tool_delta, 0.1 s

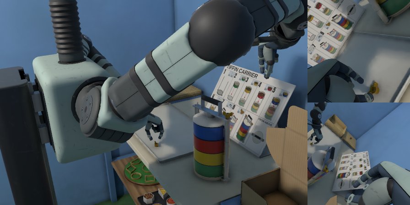R 270 233 767, 0 99 17, -3 -17 99, 8, tips 13 25 104, 13 54 105, 5 37 62, -8 34 55. L -31 608 1160, 0 100 0, -98 0 -22, 13, tips 13 -21 104, 13 -57 105, 5 -37 62, -8 -34 55. Base. Camera 654, -2 36 93, 100 6 0

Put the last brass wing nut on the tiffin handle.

R500500500500500500501t500499501i500501500m500500500r500500500 L501499508500500500501t500499500i500500500m500500499r500500500 B500500500
